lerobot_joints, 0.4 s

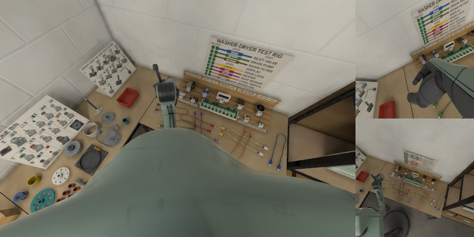R joints 0 11 140 0 -106 86, 590 39 1200, 54 60 -59, 47 -80 -38, 14, tips 20 32 149, 20 79 150, 8 52 90, -13 48 80. Torso joints 762. Base. Head -7 63. Camera 94 -8 1722, 45 -6 -89, -12 -99 0
{"j1.pos": 0.4, "j2.pos": 11.4, "j3.pos": 140.3, "j4.pos": 0.4, "j5.pos": -105.9, "j6.pos": 85.9, "grip.pos": 12, "thumb_x.pos": 19.6, "thumb_y.pos": 32.5, "thumb_z.pos": 148.7, "index_x.pos": 20.5, "index_y.pos": 79.4, "index_z.pos": 149.7, "middle_x.pos": 8.1, "middle_y.pos": 52.4, "middle_z.pos": 89.7, "ring_x.pos": -13.2, "ring_y.pos": 48.1, "ring_z.pos": 80.1, "t1.pos": 762.0, "forward.pos": 0.0, "left.pos": 0.0, "turn_left.pos": 0.0, "pan.pos": -7.2, "tilt.pos": 62.7}

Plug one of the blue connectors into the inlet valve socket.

{"j1.pos": 0.3, "j2.pos": 11.4, "j3.pos": 140.3, "j4.pos": 0.3, "j5.pos": -105.9, "j6.pos": 85.9, "grip.pos": 13, "thumb_x.pos": 19.8, "thumb_y.pos": 31.8, "thumb_z.pos": 148.6, "index_x.pos": 20.7, "index_y.pos": 80.1, "index_z.pos": 149.6, "middle_x.pos": 8.0, "middle_y.pos": 52.3, "middle_z.pos": 90.4, "ring_x.pos": -13.2, "ring_y.pos": 48.1, "ring_z.pos": 80.3, "t1.pos": 762.0, "forward.pos": 0.1, "left.pos": 0.0, "turn_left.pos": -9.9, "pan.pos": -7.2, "tilt.pos": 62.7}
